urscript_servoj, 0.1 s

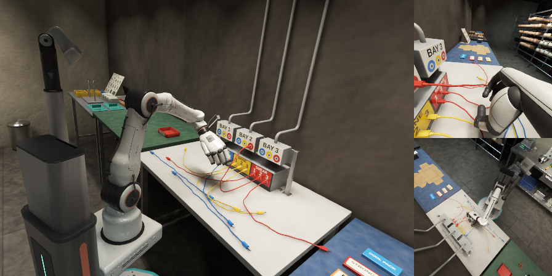R joints -1 12 103 -79 99 124, 571 -195 132, 31 -36 -88, -64 -76 9, 11, tips 24 44 154, 25 90 157, 9 62 105, -14 57 93, -30 55 85. Torso joints 372. Base. Camera -457 -654 686, 81 47 -35, 52 -85 9
servoj([-0.0220, 0.2127, 1.7971, -1.3798, 1.7225, 2.1672])
rq_move(234)
set_thumb([0.024, 0.044, 0.154])
set_index([0.025, 0.090, 0.157])
set_middle([0.009, 0.062, 0.105])
set_ring([-0.014, 0.057, 0.093])
set_little([-0.030, 0.055, 0.085])
set_torso([0.372])
set_base([0.000, 0.000, 0.0000])

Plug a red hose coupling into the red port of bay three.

servoj([0.0746, 0.1713, 1.8452, -1.3769, 1.6846, 2.1669])
set_index([0.025, 0.091, 0.157])
set_little([-0.030, 0.055, 0.084])
set_base([0.000, 0.000, 0.0001])
